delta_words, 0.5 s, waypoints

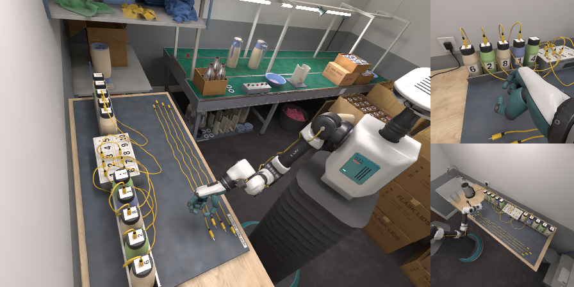R 98 720 373, -13 77 -62, -99 -9 10, 9, tips 18 30 107, 18 64 107, 7 43 74, -10 41 66, -22 39 60. Base. Camera 870, 15 68 71, 98 -21 0

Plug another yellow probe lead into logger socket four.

R right 92 down 65 away 9 tipaway 10 ccw 25 tipright 4t500500500i500500500m500500500r500500499l500500500 B500500500
